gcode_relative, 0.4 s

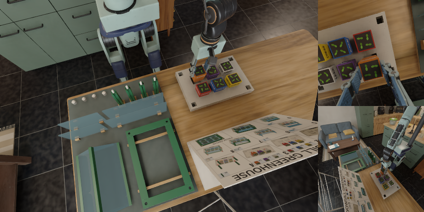R 417 244 102, 0 0 -100, -1 -100 0, 50. Base. Camera 749 -22 673, -37 7 -93, 30 95 -4

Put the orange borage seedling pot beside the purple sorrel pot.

G91 G1 X1.0 Y-0.9 Z-11.3 A-0.4 B0.0 C0.0 S40.0
